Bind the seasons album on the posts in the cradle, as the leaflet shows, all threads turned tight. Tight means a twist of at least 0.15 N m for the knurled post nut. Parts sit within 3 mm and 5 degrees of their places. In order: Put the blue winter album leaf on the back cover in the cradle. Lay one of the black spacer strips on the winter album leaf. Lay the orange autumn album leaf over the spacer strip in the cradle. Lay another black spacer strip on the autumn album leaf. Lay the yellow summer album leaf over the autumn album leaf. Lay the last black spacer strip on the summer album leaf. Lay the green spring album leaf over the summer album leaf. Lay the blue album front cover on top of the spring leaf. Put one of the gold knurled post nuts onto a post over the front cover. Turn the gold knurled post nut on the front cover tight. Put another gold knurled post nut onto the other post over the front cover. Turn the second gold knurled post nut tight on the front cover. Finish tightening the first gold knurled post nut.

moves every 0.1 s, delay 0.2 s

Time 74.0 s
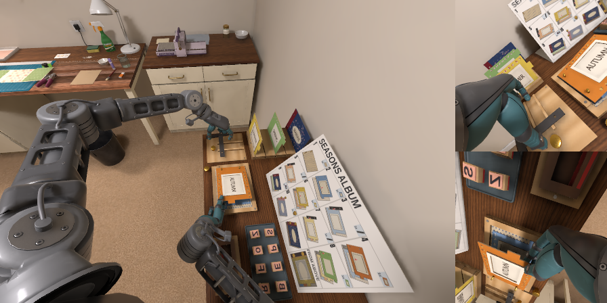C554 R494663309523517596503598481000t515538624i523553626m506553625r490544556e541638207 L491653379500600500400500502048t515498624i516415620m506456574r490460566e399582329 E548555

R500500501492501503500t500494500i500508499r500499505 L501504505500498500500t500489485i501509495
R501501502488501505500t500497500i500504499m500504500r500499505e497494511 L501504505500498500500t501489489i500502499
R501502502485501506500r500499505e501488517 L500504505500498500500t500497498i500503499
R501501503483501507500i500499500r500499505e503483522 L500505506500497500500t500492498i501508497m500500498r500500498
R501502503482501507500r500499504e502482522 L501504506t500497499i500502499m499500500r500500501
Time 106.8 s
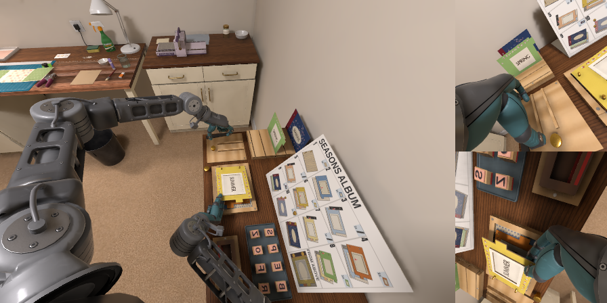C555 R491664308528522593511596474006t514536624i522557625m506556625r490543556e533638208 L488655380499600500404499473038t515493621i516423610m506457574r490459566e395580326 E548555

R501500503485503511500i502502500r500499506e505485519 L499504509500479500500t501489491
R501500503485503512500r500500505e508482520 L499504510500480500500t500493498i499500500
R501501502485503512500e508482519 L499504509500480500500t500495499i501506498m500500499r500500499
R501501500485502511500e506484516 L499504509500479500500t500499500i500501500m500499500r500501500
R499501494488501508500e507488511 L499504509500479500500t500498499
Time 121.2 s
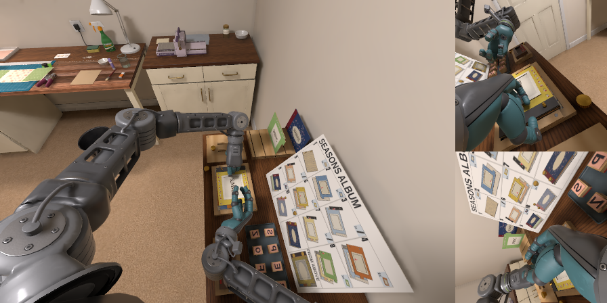C555 R509642307494477597572567520021t515529625i524565625m506565625r490541566e563622208 L498670345486599499491500600016t517475606i517431608m506457573r490459565e432593334 E548555

L500484500
L500490500
hold
hold
hold
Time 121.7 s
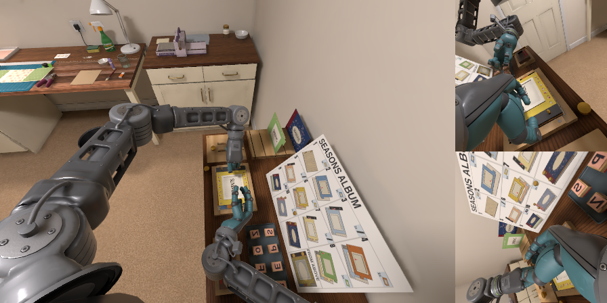C554 R511641310494477597572567520021t515529625i524565625m506565625r490541566e565621211 L500662348486599499490500600016t517475606i517431608m506457574r490460566e432590337 E548555

Lt500501501i500499502m500500501
Lt501506509i500492510m499499512
Lt501519517i501478517m498489532
Lt501529516i504469513m499461547
Lt498530508i506474505m501441538
Lt498519501i506486500m502454519
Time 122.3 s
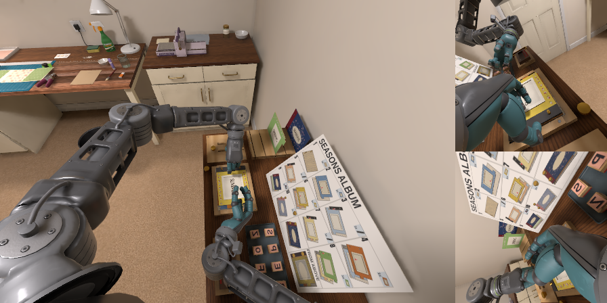C555 R509642307494477597572567520021t515529625i524565625m506565625r490541566e563622208 L498663345486599498491500600049t518492623i518409625m505447606r490460566e430591334 E548555

Lt497509499m502470503
Lt499504499i502498500
hold
hold
L502495503501496500500t500489501i500513501m500511500
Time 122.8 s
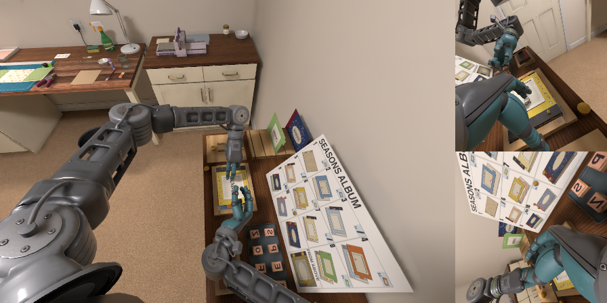C555 R509642307494477597572567520021t515529625i524565625m506565625r490541566e563622208 L498663345486599498491500600096t515512623i524395624m506394625r490460566e430591334 E548555

L505489507502492499500
L507482511503488498500t499485501i500511500m500511500
L509479513504485498500t499488500i500509499m500512500
L510476515505482498500t500487500i500511500m500512500
L511476516506481497500t500487500i500512500m500512500
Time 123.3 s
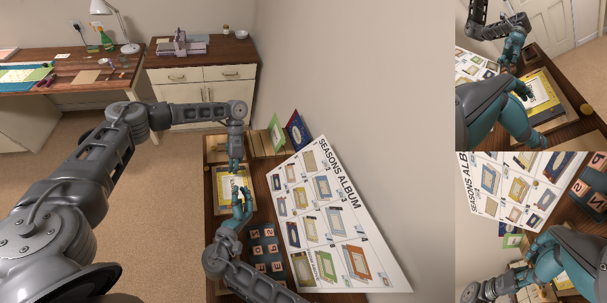C555 R509642307494477597572567520021t515529625i524565625m506565625r490541566e563622208 L500657349488599500476497597073t515497624i524410625m506408626r490460566e428588335 E548555

L511476516505482497500t500488500i500512500m500512500
L511476516505482497500t500490500i500512500m500512500
L511475516505482498500t500491500i500512500m500513500
L511475516505481498500t500491500i500507500m500511500e493487501
L511476516505481497500t500492500i500505500m500506500
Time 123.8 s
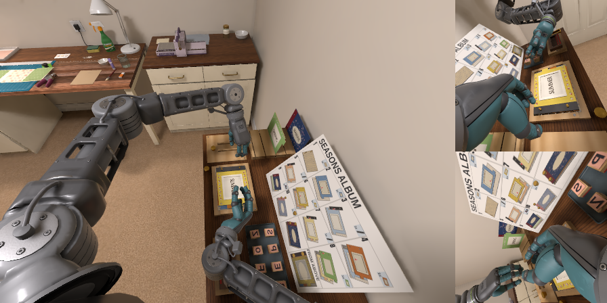C554 R511641310494477597572567520021t515529625i524565625m506565625r490541566e565621211 L508644360491599507446490583037t515480624i524429626m506428626r490460566e425583337 E548555

L511476516505482497500t500497500i500503500m500503500
L513478515505482497500i500501500
L517481515506482497500t501496499i500503499m500503499r500500499
L523488515506481497500t500499500i500501500m500501500r500500501
L528494515505482497500t500496499i500502500m500502499r500500499
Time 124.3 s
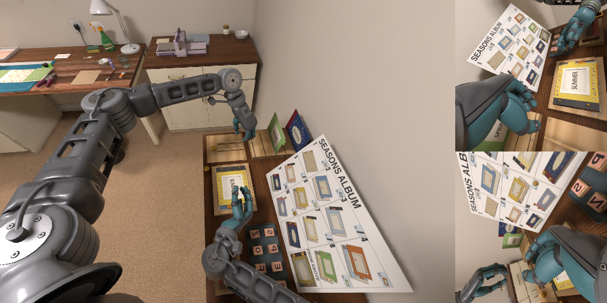C554 R511641310494477597572567520021t515529625i524565625m506565625r490541566e565622211 L515632368492599513421486560024t515473624i524434625m506435626r490460566e423578338 E548555

L533499515505482497500t500500501i500499500m500499500r500500501
L536502515505482497500
L537504515506481498500t500501500i500499500e527499502
L537503515506482498500e528496501
L537503516506482497500
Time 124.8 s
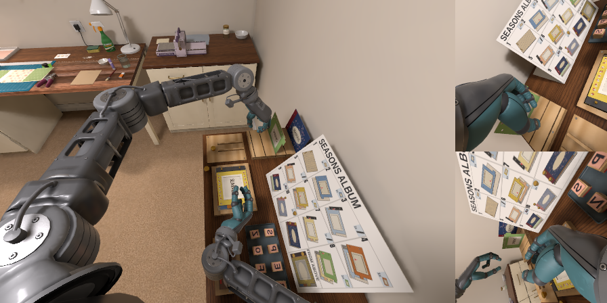C554 R511641309494477597572567520021t515529625i524565625m506565625r490541566e565622211 L531632376491598519406486530022t515471625i524435625m506435625r490460566e433578339 E548555

L537503516505482497500
L537504514505482497500
L536504513505484497500
L533508511505487498500
L529510509503491499500
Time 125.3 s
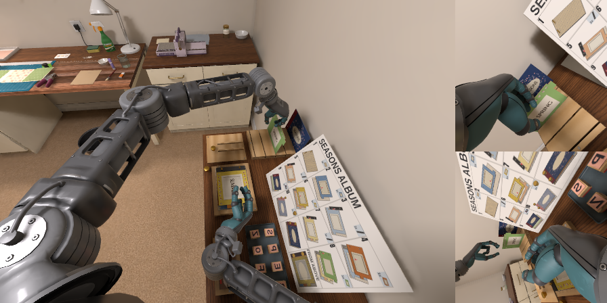C554 R511641310494477597572567520021t515529625i524565625m506565625r490541566e565621211 L549633384489596525401489499022t515472624i524434625m506435625r490460566e449578337 E548555

L522510505
L515509502
L508506500
hold
L500500500
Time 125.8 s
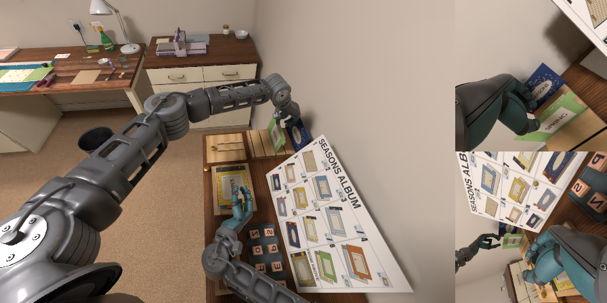C555 R509642307494477597572567520021t515529625i524565625m506565625r490541566e563622208 L557638384488596526401490491022t515472624i524434625m506435625r490460566e460581332 E548555

hold
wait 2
L499504501
L498510503
L497516505
L497518505e503504499
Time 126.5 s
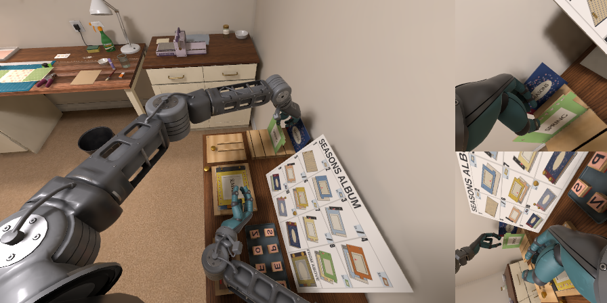C555 R509642307494477597572567520021t515529625i524565625m506565625r490541566e563622208 L557640385488596526401490491022t515472624i524434625m506435625r490460566e460582332 E548555

L497516505
L497512504
L499507502
L500503501
hold
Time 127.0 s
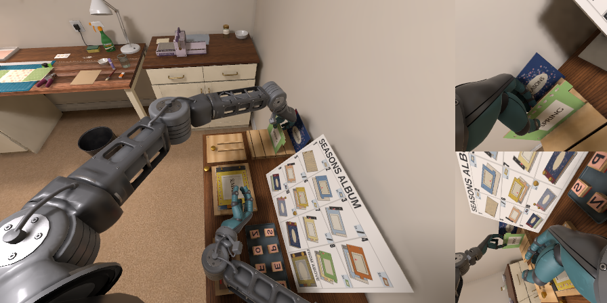C555 R509642307494477597572567520021t515529625i524565625m506565625r490541566e563622208 L556647387488596526401490491022t515472624i524434625m506435625r490460566e460584331 E548555

Lt500496500i500504500m500505500
hold
Lt500496500i500505500m500505500
Lt500497500i500505500m500505500
Lt500497500i500505500m500505500
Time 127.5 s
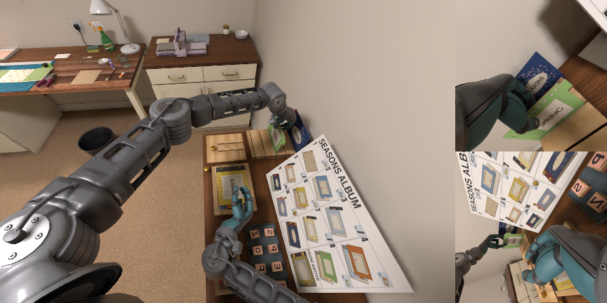C554 R511641310494477597572567520021t515529625i524565625m506565625r490541566e565621211 L558646389488596526401490491014t515468624i524438625m506439625r490460566e463583333 E548555

Lt500497500i500505500m500505500
Lt500497500i500505500m500505500
Lt500496500i500505500m500505500
Li500505500m500504500
Lt500497499i499502499m500502499
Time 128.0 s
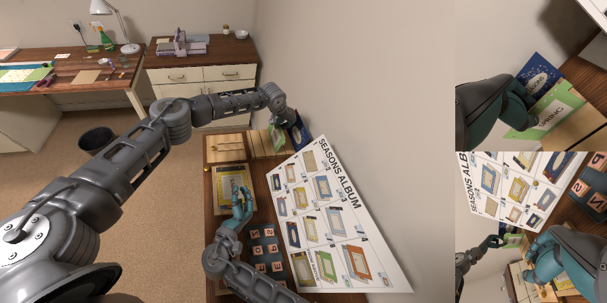C555 R509642307494477597572567520021t515529625i524565625m506565625r490541566e563622208 L556647387488596526401490491003t515464624i524446626m506447625r490460566e461584331 E548555

Lt501484494i498508497m499508496r500500498
Lt503471486i496513493m498513491r500500497
L500499500t504466482i496516492m498516490
L500494500i496516492r500500497
L501486500i497516492m496516491r500500497
L501474500501499500500
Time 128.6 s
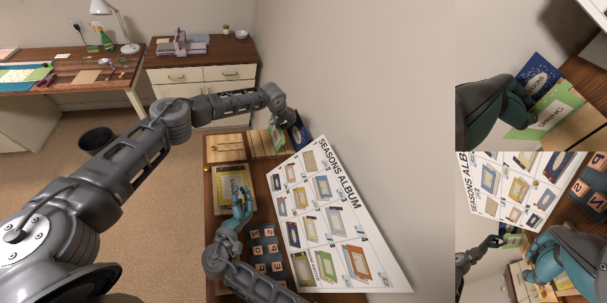C554 R511641310494477597572567520021t515529625i524565625m506565625r490541566e565621211 L558646389488596526401490491000t515460623i523449625m508449624r490460564e462583333 E548555

L501463500r500500497
L501453500
L501449500t505468483m498516490r500499497
L499449499500500501500
Re500500500 L493453498499500502500e496477502
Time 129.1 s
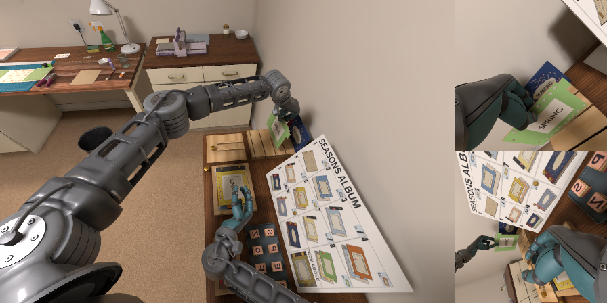C554 R511641310494477597572567520021t515529625i524565625m506565625r490541566e565621211 L558629389488596527401490490000t515460623i522449625m506450625r490459559e461575335 E548555

L482464495499499505500r500499498e488479504
L471476492499498508500e478483505
L461488488498498510500
L456495485498498512500
L458500479498497513500
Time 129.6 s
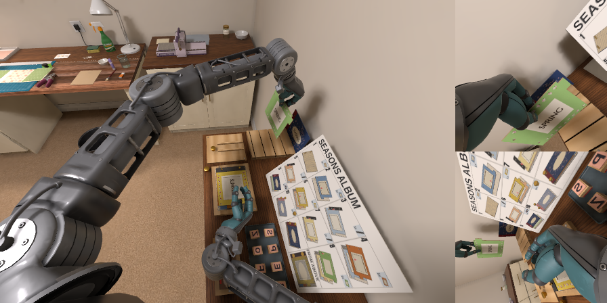C555 R509642307494477597572567520021t515529625i524565625m506565625r490541566e563623208 L548612384480595526402482489000t515460623i522449625m507450625r490458556e451568335 E548555

L464504471498496514500
L473508462497496514500
L480510455496496514500e494494500
L485511451496496514500
L486511450497495515500
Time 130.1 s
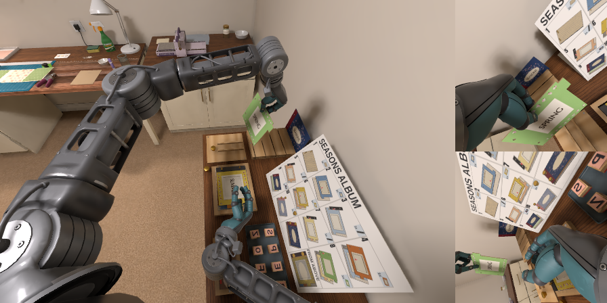C554 R511641310494477597572567520021t515529625i524565625m506565625r490541566e565622211 L531611372458589520409461484000t515460623i522449625m507450625r490458556e443564338 E548555

L487512451497495514500
L488511453497496513500
L490509462497497511500
L492506472498498508500
L496504485498498505500
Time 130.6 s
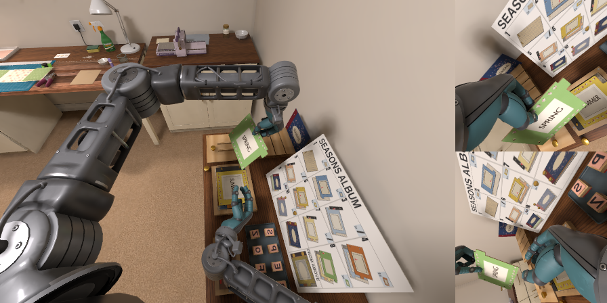C555 R509641307494477597572567520021t515529625i524565625m506565625r490541566e563622208 L521617346438577512422440481000t515460623i522449625m507450625r490458556e443565336 E548555

L498502494
Lt504468483m498517489r499499500
hold
hold
R500498506501498502500
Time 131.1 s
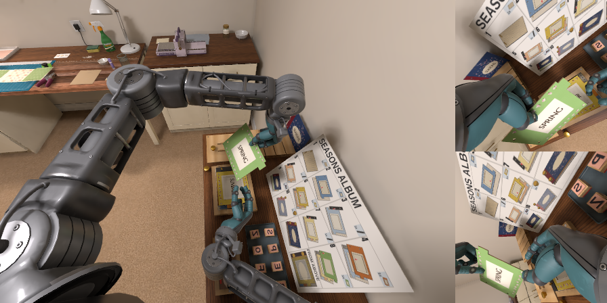C555 R509641307494477597572567520021t515529625i524565625m506565625r490541566e563622208 L520618340433573509426435480000t515460623i522449625m506450625r490457556e445565336 E548555

R500497512503497503500
R500495518503497503500
R499494521503497503500
R498494519
R499496515
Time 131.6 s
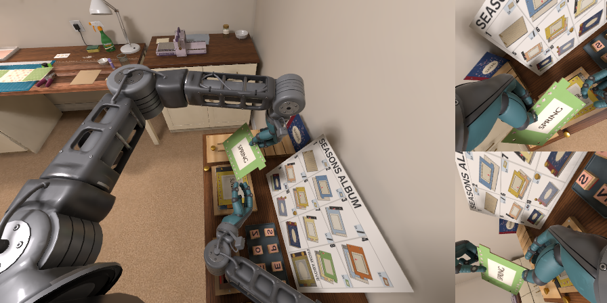C555 R508640312492474596569568525021t515529625i524565625m506565625r490541566e562621210 L520618340433573509426435480000t515460623i522449625m506450624r489457556e445565336 E548555

R499498508
hold
hold
Rt500506500i500495500m500495500 Lt503468483i498516493m499516490
hold
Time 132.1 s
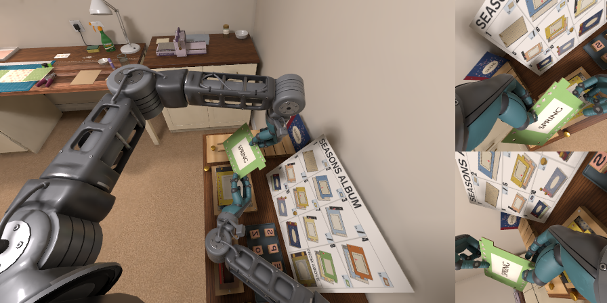C554 R510638320491473596568569526021t515529625i524565625m506565625r490541566e563619215 L522617342433573509426435480000t515460623i522449625m506450624r489457556e447564338 E548555

Rt500506500i500495500m500495500 Li498517492
Rt500506500i500495500m500494500 Lt503469484i500520490
Rt500505500i500495500m500494500
Rt500505500i500495500m500494500 Li496514493
Rt500506500i500494500m500494500 Lt502468483i496511495
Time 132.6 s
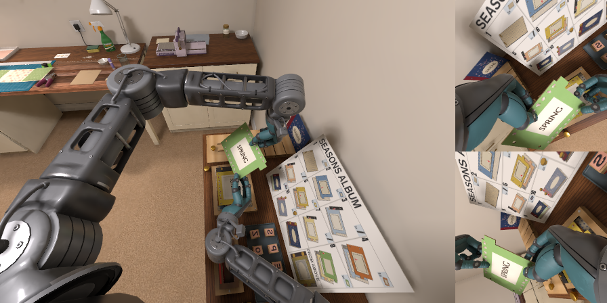C554 R510638320491473596568569526007t515536625i524558626m506557626r490541566e563619215 L522617342433573509426435480000t515460623i525449625m506450625r489457556e447564338 E548555

Rt500502500i500494500
Rt501509497i499497499m500496498
Rt502524489i497492495m499490493r500500498 Li496513494
Rt505536480i496487492m498485489r500500497
Rt505537479i496484491m498482488
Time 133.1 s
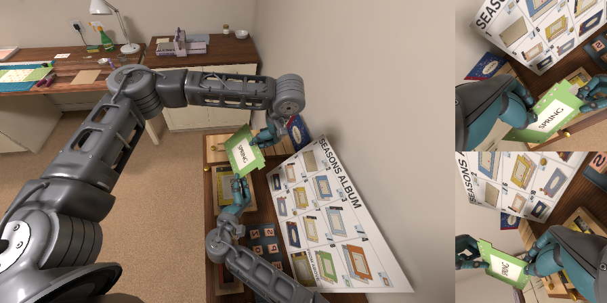C554 R510638320491473596568569526000t515539625i524553626m507553626r490541566e563619215 L522617342433573509426435480000t515460623i525449625m506450625r489457556e447564338 E548555

Rt505535480r500500497 Lt501475488i496509496m499512492
Rr500500497 Lt500491497i498503499m500504498
Lt500501500i499499500m500499500
Rr500500497 Lt499503500i500497500m499497500
Lt499505500i500495500m500495500
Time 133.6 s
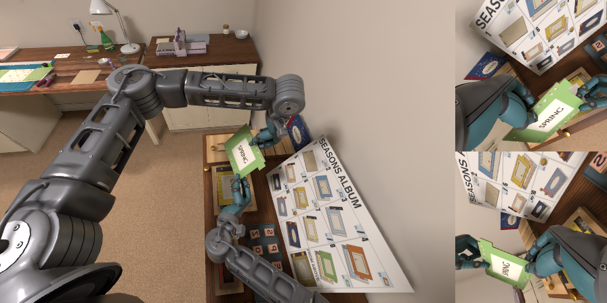C554 R510638320491473596568569526000t515542624i523553624m506553625r490541561e563619215 L521618342433573509426435480000t516461624i526448625m507449625r489457556e446564338 E548555

Lt499512500i501486500m500486500r500502504
Rt505534481r500501497 Lt500510501i499488500r500501505
Lt500505501i499492500m500492501r501501505
Li497498500m500498500r501501505
Rr500501499 Lr500501505
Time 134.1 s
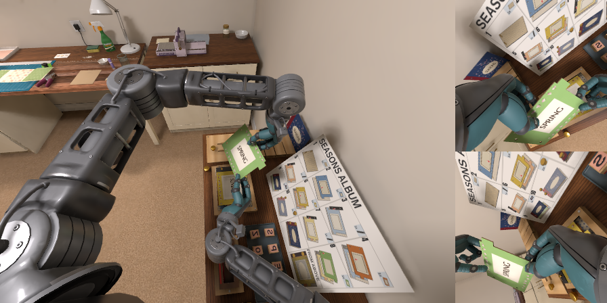C554 R510638320491473596568569526000t515542624i523553625m506553625r490541557e563619215 L522617342433573509426435480022t515472624i526435625m506435625r489458560e447564338 E548555

R499501500 L501499500r500501504
R495505498499501501500 L505494500500500499500
R490510496499501503500 L508489502500500497500
R487512495497502507500 L507488508499501494500
R486512494496503511500 L502491516498501490500e485498502
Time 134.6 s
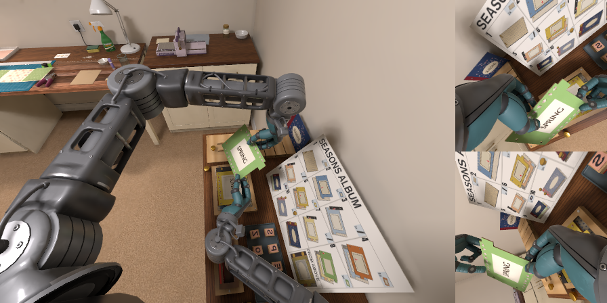C555 R507640317492473596567570525000t515542624i523553625m506553625r490543556e559622212 L521617340434574509426436480022t515472625i524435625m506435625r490460566e446565336 E548555

R485510493494504514500e484517493 L495497524497501486500e471501503
R487509492494505516500e481523487 L489502528497501483500
R488508492493505517500e479527483 L485506530497501482500
R489506492493505517500e478524484 L485505531497501481500
R489506493493505516500e480518488 L485506532497501481500
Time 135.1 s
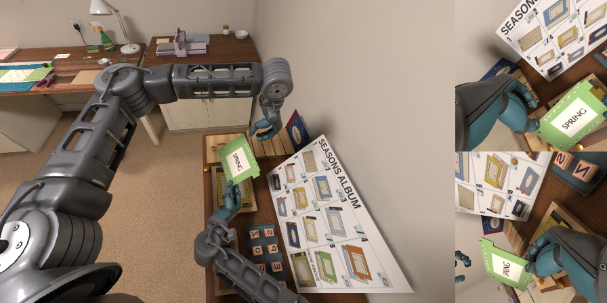C555 R501646314503481598551585514000t515542624i523553625m506553625r490543556e551631208 L520616350451587507413453484022t515472625i524435625m506435625r490460566e431566337 E548555

R489506493494505516500 L485505532497501482500
R489507493494505517500 L486506531497502482500
R490507493494505517500 L486508530496502482500
R490507493493505516500e491504499 L483511528497502483500
R489508493493504515500e493503500 L481516524497502486500
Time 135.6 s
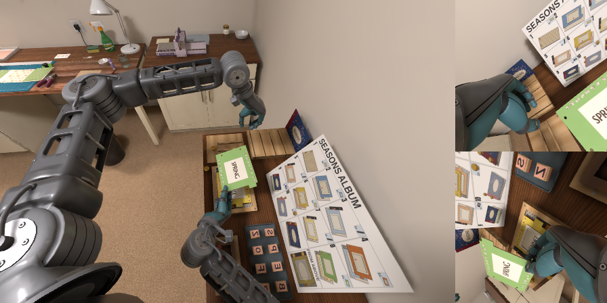C554 R497649312515496599525597500000t515542624i523553625m506553625r490543556e545637206 L516618368482598503402482488022t515472625i524435625m506435625r490460566e415571336 E548555

R492510495495504513500 L477525517498503491500
R494514496496503510500 L475534510499504495500
R497515497498502506500 L472541505500505498500
R499513499 L471544503500505499500
R500509500 L471544502500505500500
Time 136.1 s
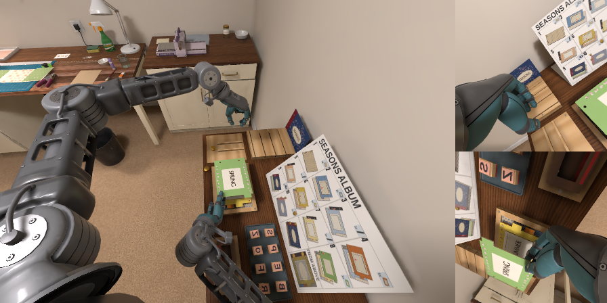C555 R491656307521510597502599490000t515542624i523553625m506553625r490543556e539640202 L503631375499600500400499494022t515472625i524435625m506435625r490460566e402576330 E548555

L472542502500505500500
L477535502500504500500
L483525501500503500500
L491513501
L497505500
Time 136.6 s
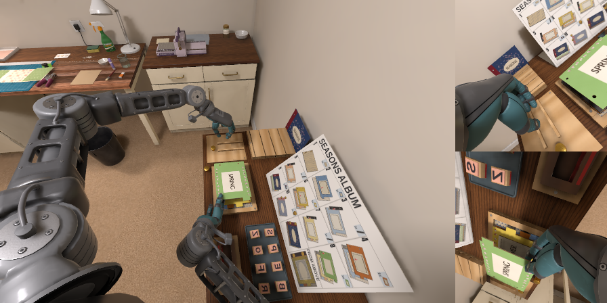C554 R493658309522510597501599490000t515542624i523553625m506553625r490543556e541639204 L492650378500600500400500502022t515472625i524435625m506435625r490460566e399578330 E548555

hold
hold
hold
R501504500
R502508499500501499500
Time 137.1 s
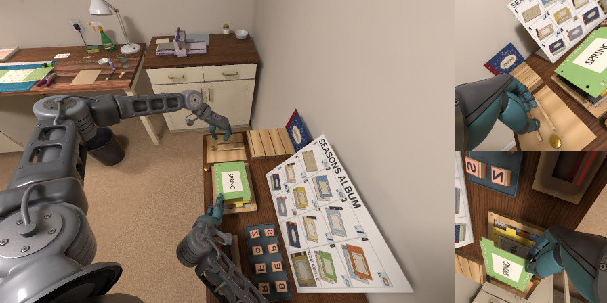C555 R491659307522510597501599490000t515542624i523553625m506553625r490543556e539640202 L489653376500600500400500503022t515472625i524435625m506435625r490460566e397579328 E548555

R503511499501501498500
R502510499501501498500
R502507499t504534481i497484493m499481489r500501500
R501503500499500499500
R500501501498500500500
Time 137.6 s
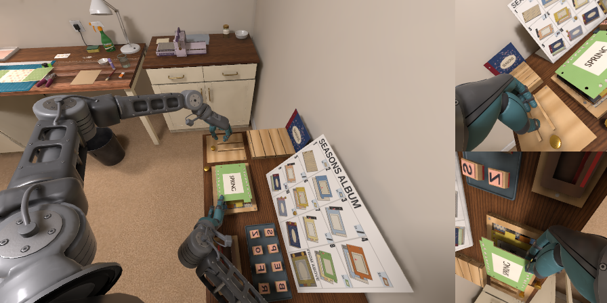C554 R494662309523508597503600491000t515542624i524553625m506553625r490543556e541640203 L491652378500600500400500503022t515472625i524435625m506435625r490460566e399578330 E548555

R500500501498500500500i493488494
R500500501498500500500
R501500500498500499500
R500500500498500499500t505534481i495485493m499481488
R499501500498500500500
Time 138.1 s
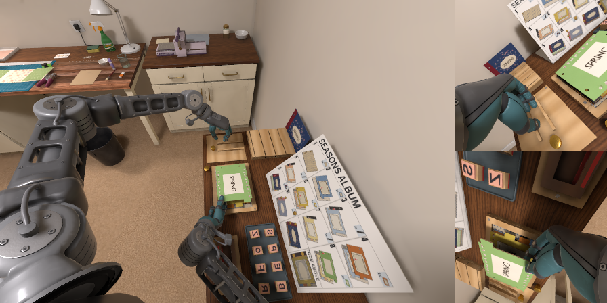C554 R494663309523511597504599487000t514542624i524554625m505553625r490544556e541640204 L491652378500600500400500503022t515472625i524435625m506435625r490460566e399578330 E548555

R499501501497500500500
R500501501497500500500
hold
hold
hold
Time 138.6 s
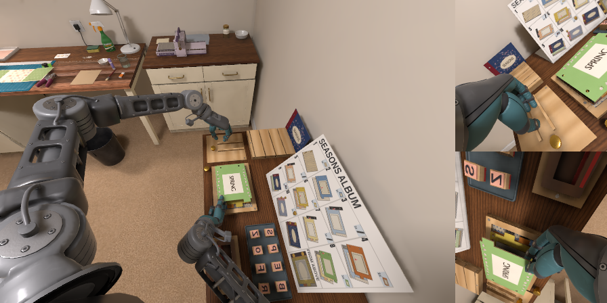C554 R494663309523515596504599483000t514542624i525554625m506553625r490544556e540639205 L491652378500600500400500503022t515472625i524435625m506435625r490460566e399578330 E548555

R500498500t506534481i495483492
R500495500
R500494500
R500495500
R500498499501502500500
R500500498
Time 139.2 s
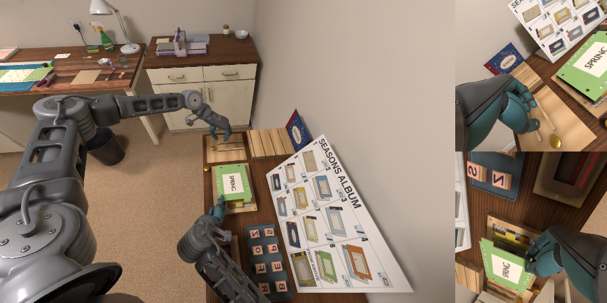C555 R492662307523516596504598483000t515542624i525553625m506553625r490544556e538640203 L489653376500600500400500503022t515472625i524435625m506435625r490460566e397579328 E548555

R500502498501502500500
hold
hold
hold
R499501501502500500500
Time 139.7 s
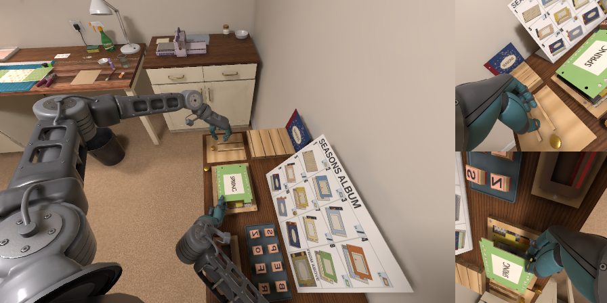C554 R495662308525514596504599484000t515542624i525553625m506553625r490544556e539639205 L491652378500600500400500503022t515472625i524435625m506435625r490460566e399578330 E548555

R499503501
R500503500501499500500
R500502500499499500500
hold
R501500501498500500500
R500500501498500500500
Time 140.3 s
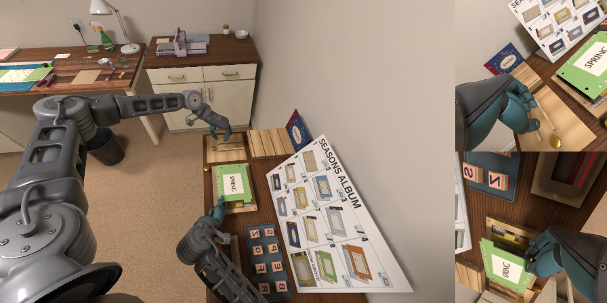C554 R494663309525514596504599485000t515542624i525553625m506553625r490544556e540639205 L491652378500600500400500503022t515472625i524435625m506435625r490460566e399578330 E548555

R499500500498500500500
R499501500498500500500
R500501501497500500500
hold
hold
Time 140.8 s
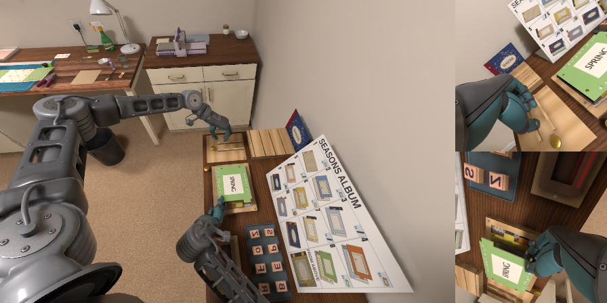C555 R492664307525517595504598482000t515542624i525553625m506553625r490544556e537640203 L489653376500600500400500503022t515472625i524435625m506435625r490460566e397579328 E548555

hold
R500499500499500499500t505527487i495487494m499486492 L507492501503500500500
Rt502510497i498496499m500495498 L516484502506500500500
R500498501499500500500t500499500i500501500m501501500 L527473503510500499500
R500498501498500501500t500497500i501503500m501503500 L533468503512499499500e509492505
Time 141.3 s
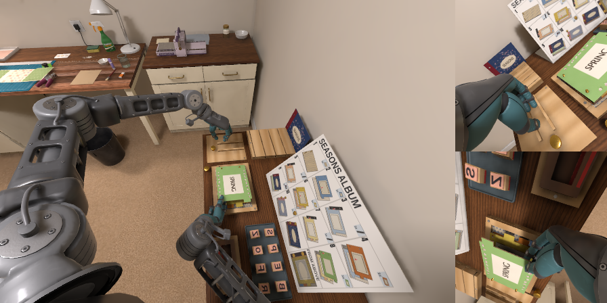C554 R494663309525519595504598479000t515542624i525554625m504553625r490544556e538639207 L492650378500600503400500503022t515472625i524435625m506435625r490460566e399578330 E548555

R500498501496501502500t500495499i501505499m501505499 L537464503514499499500
R500499502493501503500t500491500i501508500m500508500r500498504e500495509 L539465503515499499500
R501500502488501505500t500493500i499507500r500497506e503490516 L542472503513499499500
R501499503485501507500m500504500r500497507e504485520 L546480503511499499500
R501498503483501508500i498499500r500499506e503483521 L550489504509499499500
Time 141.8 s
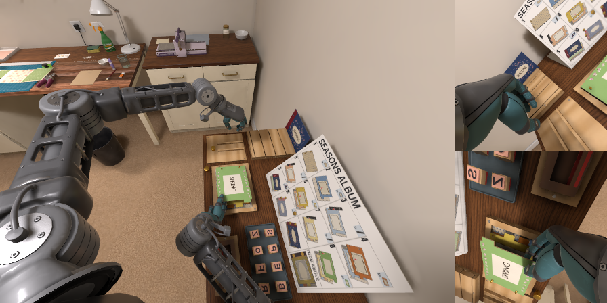C554 R494663309525527593501596472011t515535624i526561625m506560625r490542558e538637210 L510635381501597525400500501022t515472625i524435625m506435625r490460566e407576333 E548555

R500499502483501508500m500501500r500500504e503483521 L552497503508500499500
R500499500484501508500r500500503e503483520 L554502502507500499500
R500499498486501507500i500499500m500499500e505484516 L555503502506500499500
R498498491490501505500e507489509 L555503502506499499500
R496497484494501503500e503500499 L554503502507499499500
